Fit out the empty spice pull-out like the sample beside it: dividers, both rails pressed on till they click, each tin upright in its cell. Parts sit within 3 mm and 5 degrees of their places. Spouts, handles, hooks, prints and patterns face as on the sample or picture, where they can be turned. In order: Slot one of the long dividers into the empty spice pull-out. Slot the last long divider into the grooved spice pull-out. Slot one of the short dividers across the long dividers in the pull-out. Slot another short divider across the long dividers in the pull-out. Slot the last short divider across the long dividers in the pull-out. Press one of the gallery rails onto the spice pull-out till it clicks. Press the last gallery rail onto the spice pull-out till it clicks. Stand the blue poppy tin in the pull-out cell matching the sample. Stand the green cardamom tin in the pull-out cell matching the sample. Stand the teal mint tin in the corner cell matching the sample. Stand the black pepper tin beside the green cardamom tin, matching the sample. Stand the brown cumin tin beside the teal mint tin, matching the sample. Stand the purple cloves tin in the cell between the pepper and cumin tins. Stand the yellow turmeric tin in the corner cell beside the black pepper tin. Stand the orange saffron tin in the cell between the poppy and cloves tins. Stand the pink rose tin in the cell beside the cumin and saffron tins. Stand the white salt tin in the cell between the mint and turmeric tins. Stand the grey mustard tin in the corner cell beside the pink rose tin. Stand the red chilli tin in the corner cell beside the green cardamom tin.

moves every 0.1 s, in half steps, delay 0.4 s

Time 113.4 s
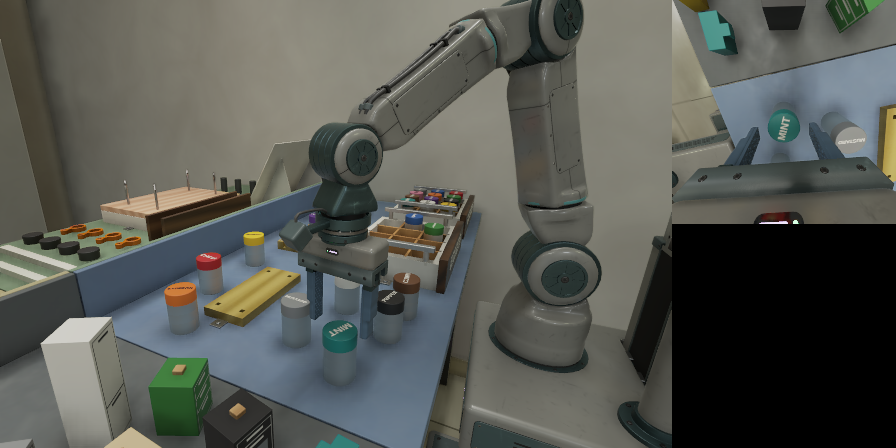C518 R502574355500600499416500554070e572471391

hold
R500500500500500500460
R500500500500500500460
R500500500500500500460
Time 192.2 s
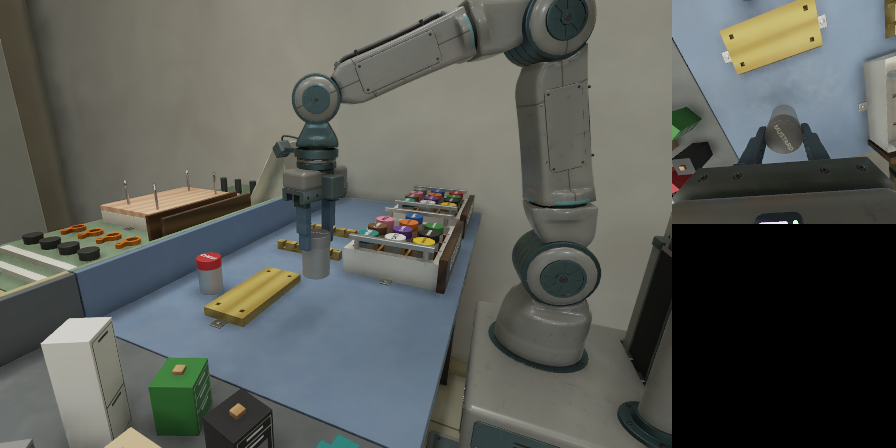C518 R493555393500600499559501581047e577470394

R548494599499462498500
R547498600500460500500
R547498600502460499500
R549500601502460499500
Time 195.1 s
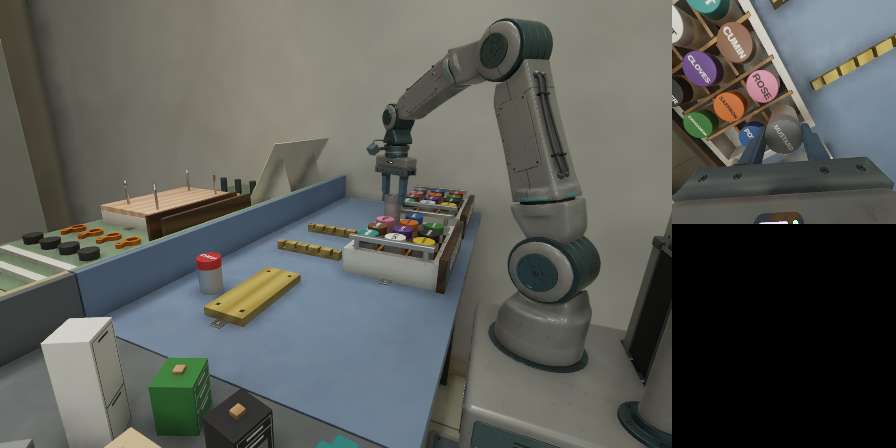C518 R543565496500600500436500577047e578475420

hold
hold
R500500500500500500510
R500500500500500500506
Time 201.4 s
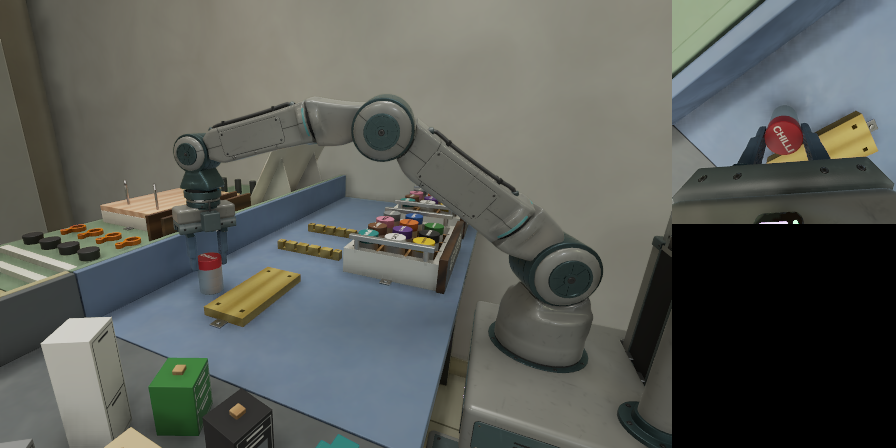C518 R435579418499600499579501561047e520507400

R500484500
R503464501
R513436506502490499500
R529416512500480500500
R550414523500472500500
R569428533500470500500
R583444536499468498500
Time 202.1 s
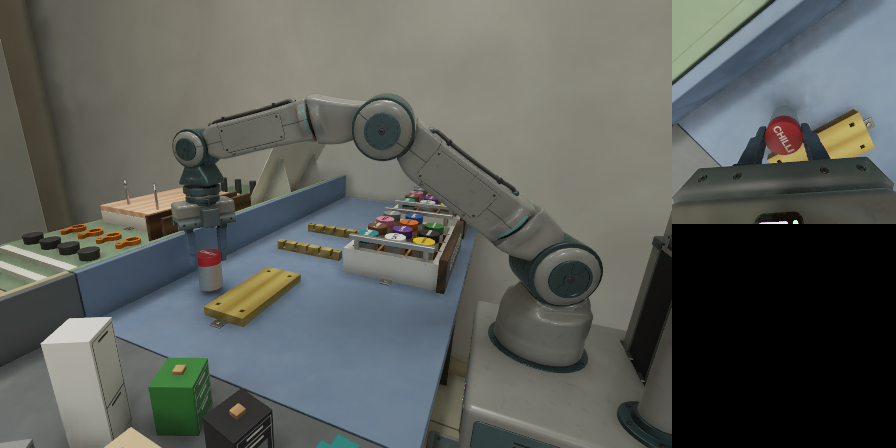C518 R435576418499600499579501561047e521506400

R591456539499468498500
R595470544500468500500
R598478545500468500500
R598484545501468497500
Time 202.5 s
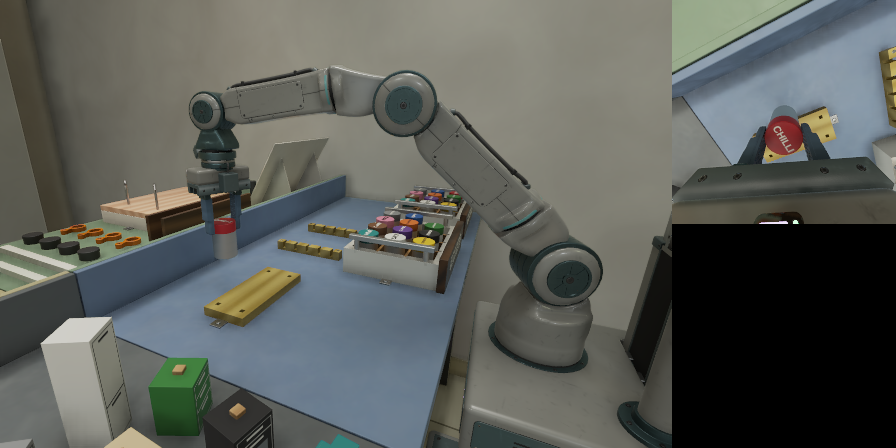C518 R445559423499600500567501574047e531495401

R597488543501468497500
R598494545500466500500
R600496546500466500500
R598498545499468498500
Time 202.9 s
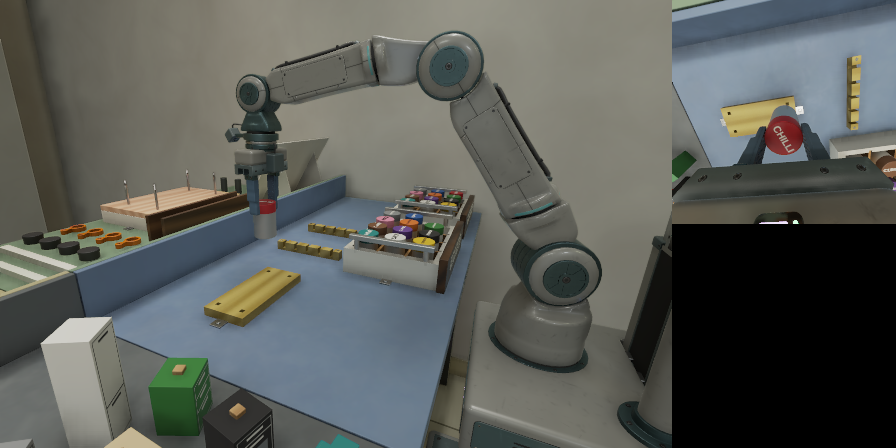C518 R465552432499600499547501588047e548482403

R598500545499468498500
R598500545500468500500
R600498544500468500500
R598500545501468497500
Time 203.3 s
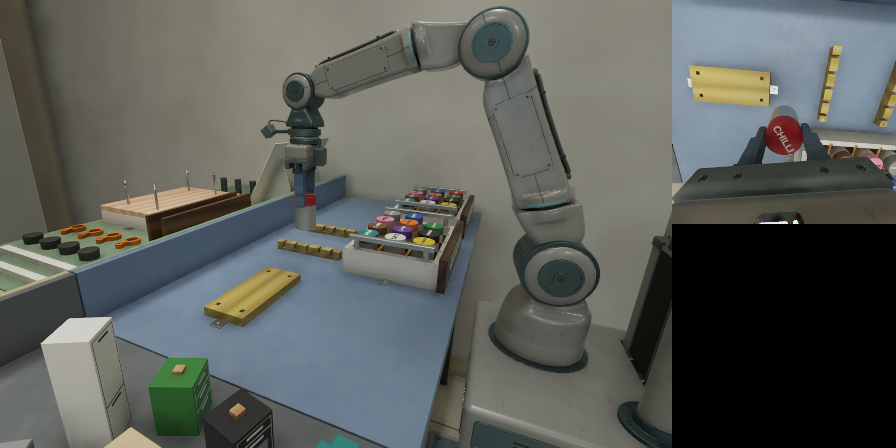C518 R486550442499600499524501597047e565474404

R598500547501468497500
R598500545500468500500
R600498544500468500500
R598500545500468500500
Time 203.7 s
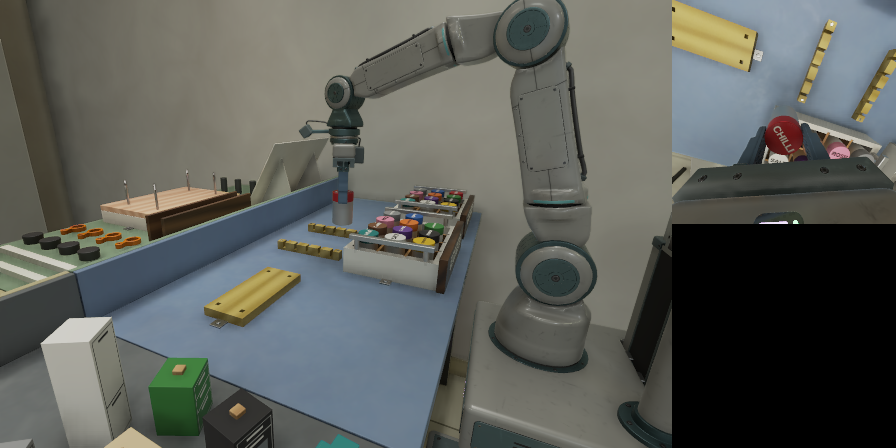C518 R507550451499600499500501600047e578470402

R598500547499468498500
R598500547499468498500
R598498545500466500500
R598500545500466500500
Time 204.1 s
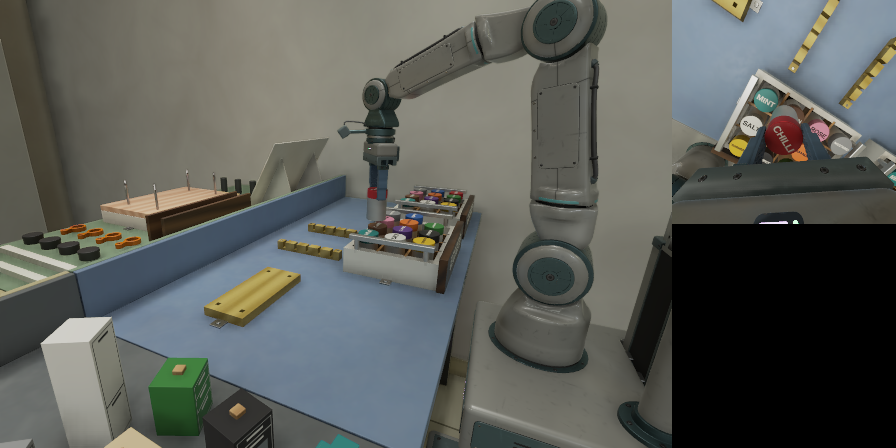C518 R529550461500600499476500597047e588469400

R595500544502468499500
R588502542502474499500
R579506535500480500500
R550516523
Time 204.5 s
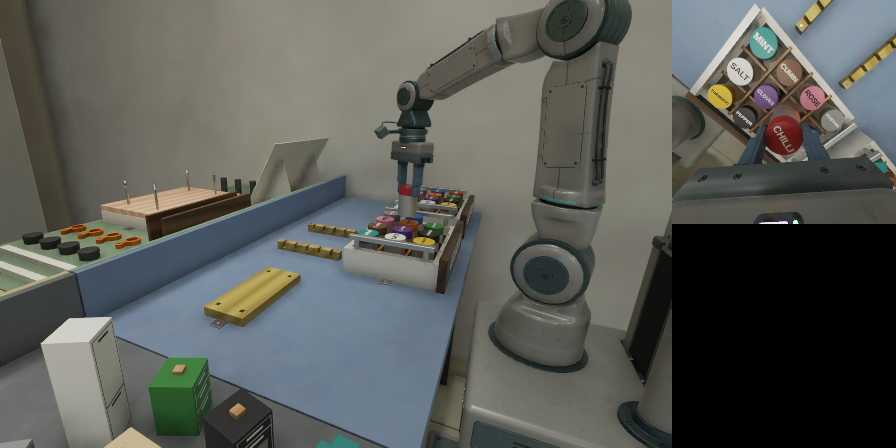C518 R550550471500600499454501589047e594468398

R522520511
R505514502
hold
hold
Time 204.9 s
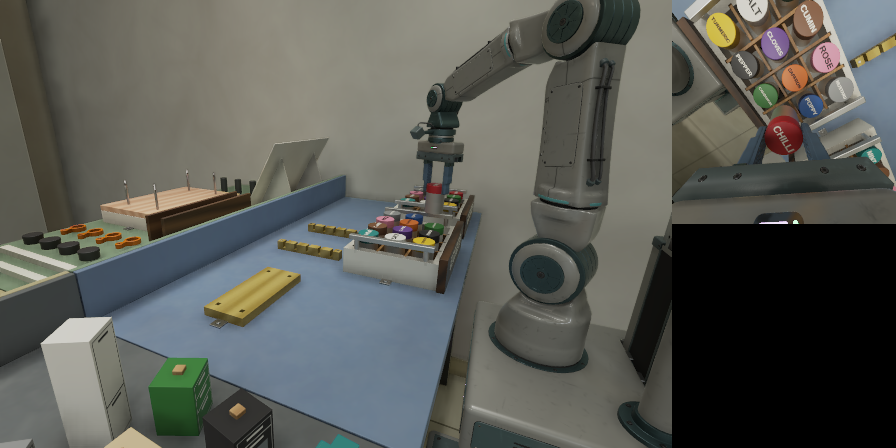C518 R569551480500600500437500578047e595468399

hold
hold
R500512500
R501530502
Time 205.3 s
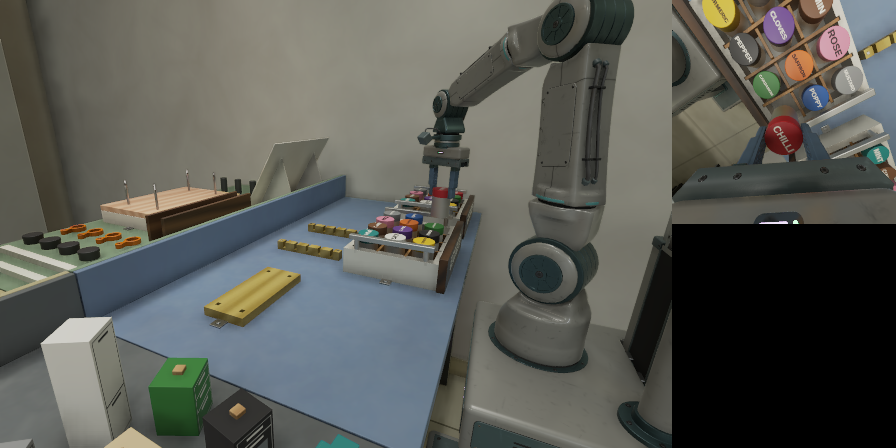C518 R572554481500600500436500577047e594468400

R501554502500498500500
R500570500
R500572500
R500564500
R500544500
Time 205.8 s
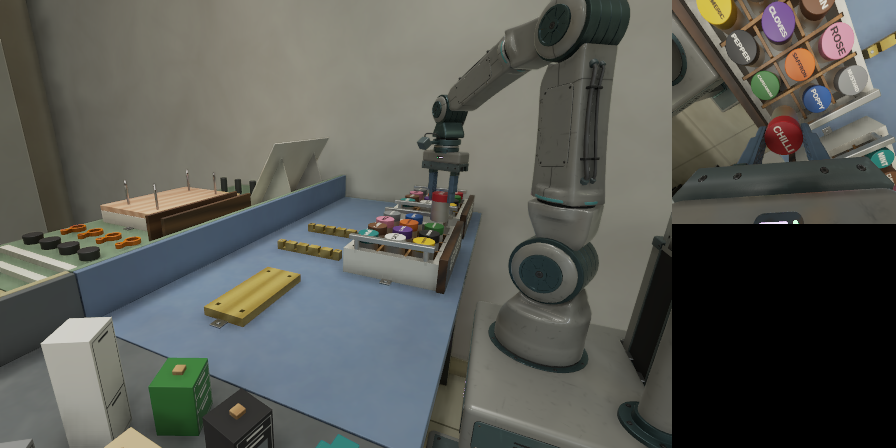C518 R572558482500600500436500577047e594469401

R500526500
R500510500
hold
hold
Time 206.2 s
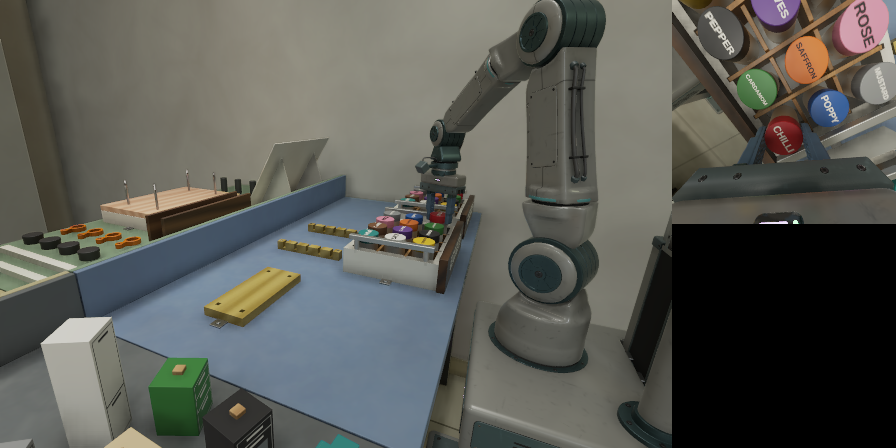C518 R573573481500600499436501577047e589469406

R500500500500500500510
R500500500500500500506
hold
hold
hold
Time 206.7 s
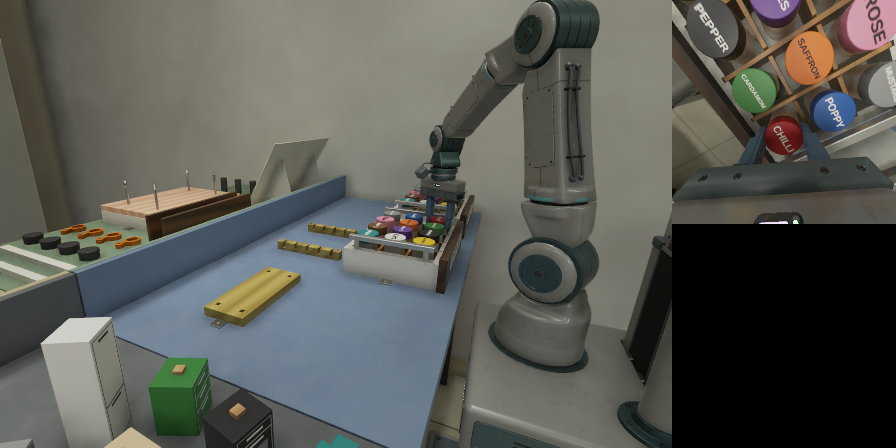C518 R573575481500600500436500577047e588470408

hold
R500486500
R500468500
R500442500
R498420501500500500516
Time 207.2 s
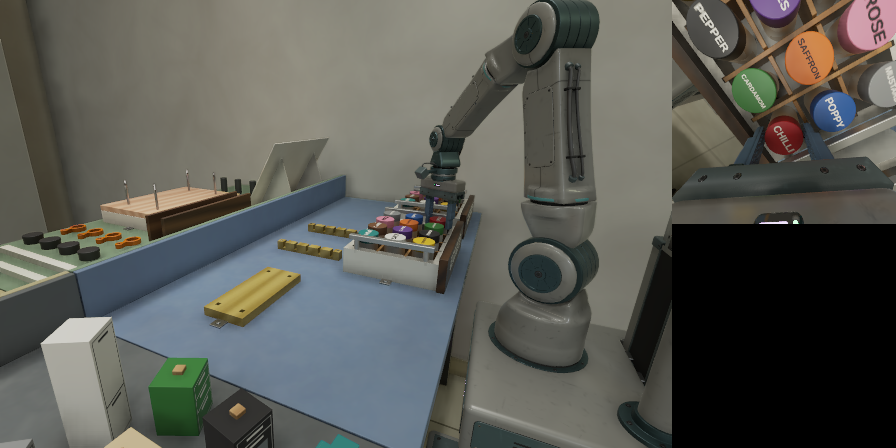C518 R573575481500600500436500577053e588470408

R495408498
R489404494500500500536
R473410485
R456418477500500500515
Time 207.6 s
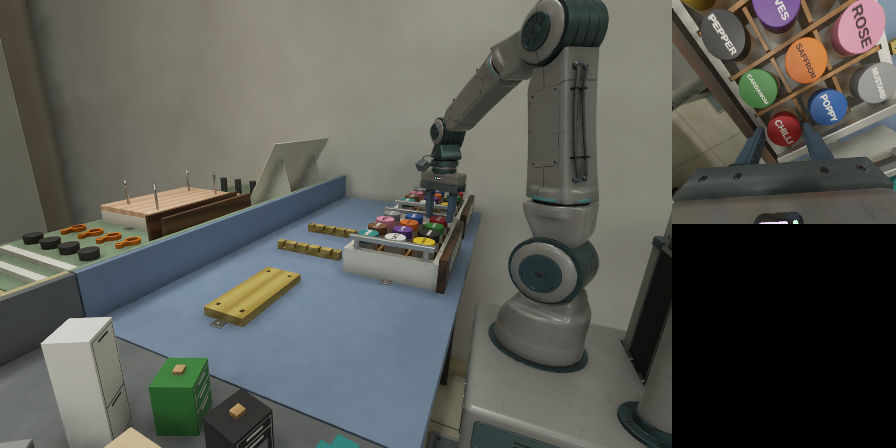C518 R573568481500600500436500577053e590469405

R443438471
R441456470500500500504
R454476477
R473488487
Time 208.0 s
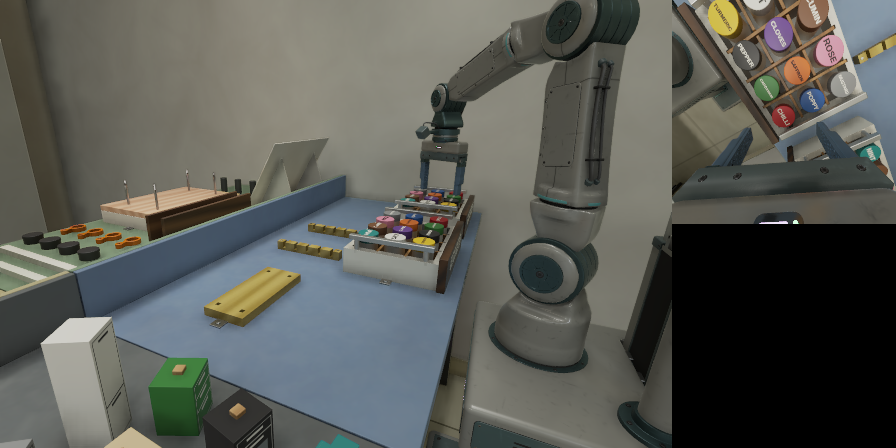C518 R569548480500600500436500577091e596468398

R490496496
hold
hold
R500500500
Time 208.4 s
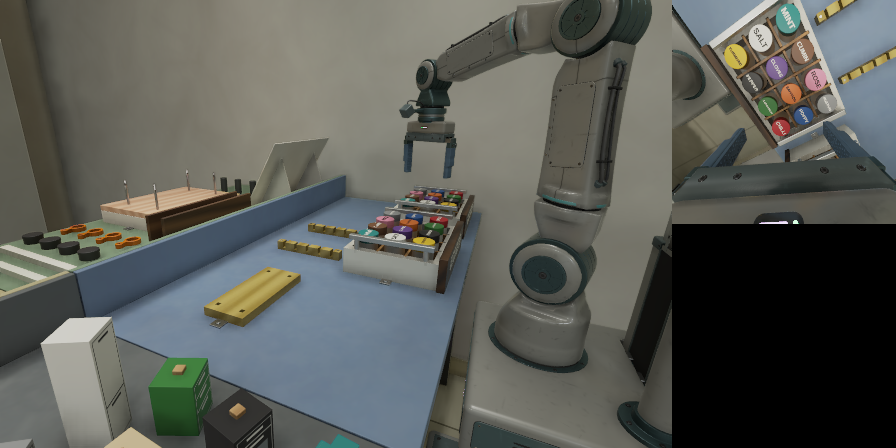C518 R558538474500600500436500577110e597468395

hold
hold
hold
hold
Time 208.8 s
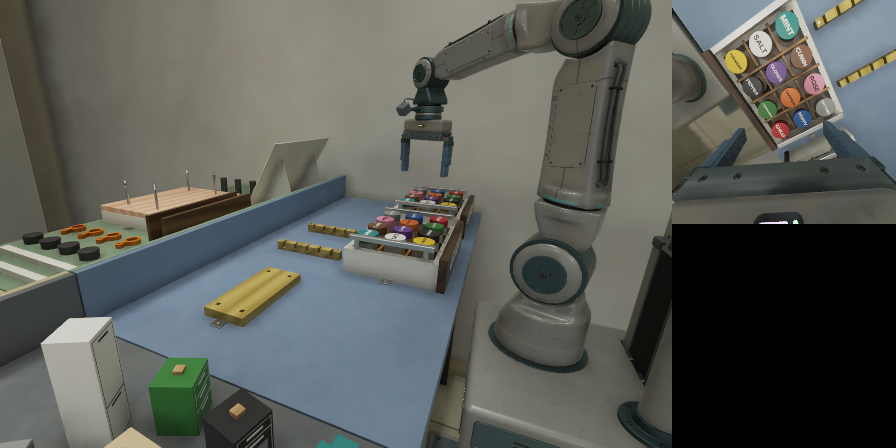C518 R557537473500600500436500577110e597468395

hold
hold
hold
hold
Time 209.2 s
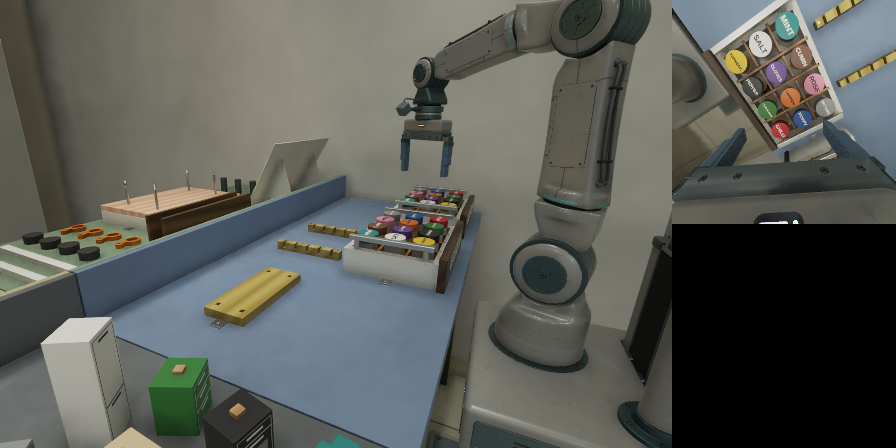C518 R557537473500600500436500577110e597468395

hold
hold
hold
hold
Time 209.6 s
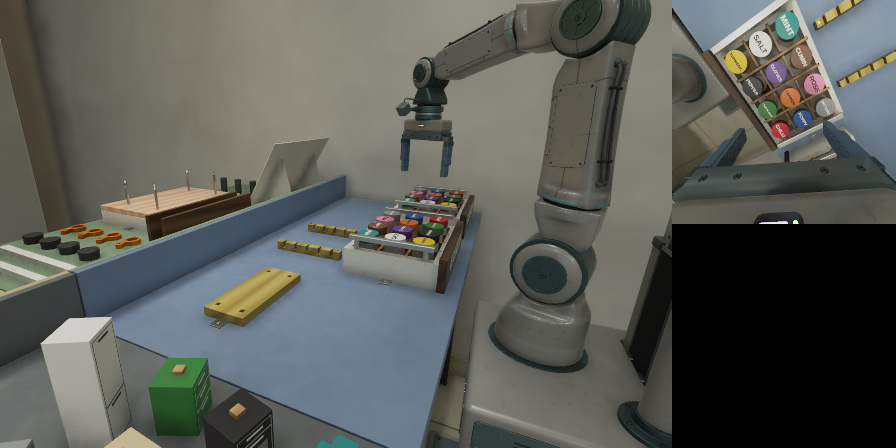C518 R557537473500600500436500577110e597468395

done
